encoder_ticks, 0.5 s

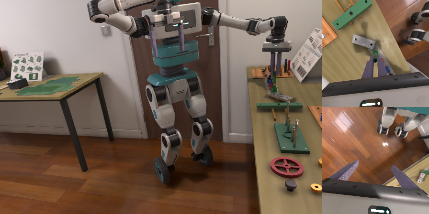R joints 121 50 -98 113 -66 97 -117, 388 -209 1076, 0 0 -100, 0 100 0, 128. L joints 58 50 -52 86 69 -100 142, 508 349 866, 0 0 -100, -91 -41 0, 13. Torso joints 360. Base. Camera 1389 -687 1264, -86 34 -39, 42 90 -13
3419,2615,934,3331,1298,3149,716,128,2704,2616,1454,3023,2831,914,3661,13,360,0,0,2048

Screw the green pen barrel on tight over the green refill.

3419,2615,934,3331,1298,3149,716,128,2699,2613,1462,3022,2827,909,3731,0,360,0,0,2048
